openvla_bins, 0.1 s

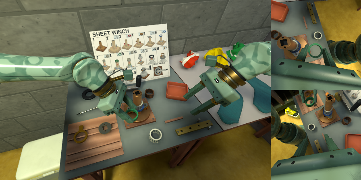R 189 46 434, -58 60 55, -7 -71 70, 58. L -15 81 451, 56 65 51, -19 70 -69, 48. Base. Head 6 46. Camera 1297, 0 -70 -72

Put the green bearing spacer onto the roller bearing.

128 128 128 128 128 128 134 131 111 129 128 120 120 96 128 128 128 128 128
